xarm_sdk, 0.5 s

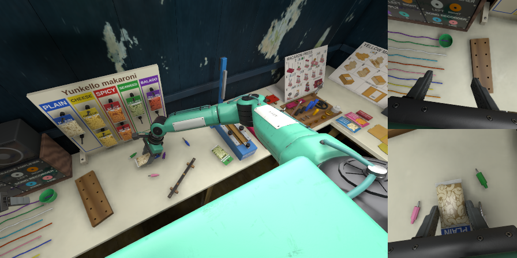R 582 15 46, -4 48 -87, 99 11 2, 51. L 472 419 233, 34 0 -94, 0 -100 0, 73. Base. Camera 136 -19 747, 57 -28 -78, -43 -90 1
right.set_servo_cartesian([581.9, 15.2, 46.0, 178.7, -28.9, 97.0])
right.set_gripper_position(391)
left.set_servo_cartesian([472.3, 418.5, 233.5, -179.9, -19.9, -0.3])
left.set_gripper_position(562)
base.move(0.0, 0.0, 0.0)

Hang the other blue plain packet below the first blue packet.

right.set_servo_cartesian([589.4, -3.3, 77.1, 166.4, -25.0, 116.4])
right.set_gripper_position(386)
left.set_servo_cartesian([472.2, 418.7, 233.4, -179.9, -19.9, -0.3])
base.move(-0.1, 0.1, 0.0)
